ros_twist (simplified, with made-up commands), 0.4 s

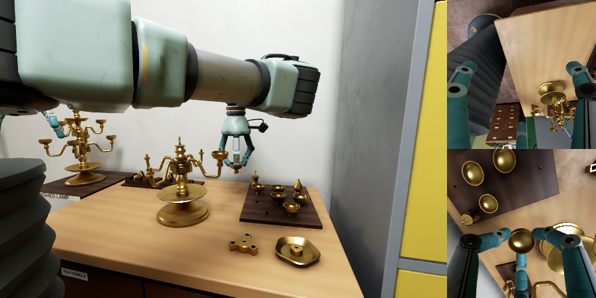R 519 -449 1034, -1 1 -100, -44 90 1, 37, tips 0 -27 146, 23 14 146, -23 13 146. L 429 73 1153, -14 -28 -95, 99 4 -15, 142, tips 0 82 147, 71 -41 147, -71 -41 147. Base. Camera -133 -394 1198, 98 -2 -18, -3 -100 -2

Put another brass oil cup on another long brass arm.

right_twist: {linear: {x: 0.076, y: 0.168, z: 0.152}, angular: {x: 0.01, y: 0.03, z: -0.06}}
right_gripper: {position: 0.022}
right_thumb: {thumb_x: 0.000, thumb_y: 0.000, thumb_z: 0.000}
right_index: {index_x: 0.000, index_y: 0.000, index_z: 0.000}
right_middle: {middle_x: -0.002, middle_y: 0.003, middle_z: 0.000}
left_twist: {linear: {x: 0.001, y: 0.000, z: 0.000}, angular: {x: 0.00, y: 0.00, z: 0.00}}
left_gripper: {position: 0.142}
left_thumb: {thumb_x: 0.000, thumb_y: 0.000, thumb_z: 0.000}
left_index: {index_x: 0.000, index_y: 0.000, index_z: 0.000}
left_middle: {middle_x: 0.000, middle_y: 0.000, middle_z: 0.000}
cmd_vel: {linear: {x: 0.000, y: 0.000}, angular: {z: 0.000}}
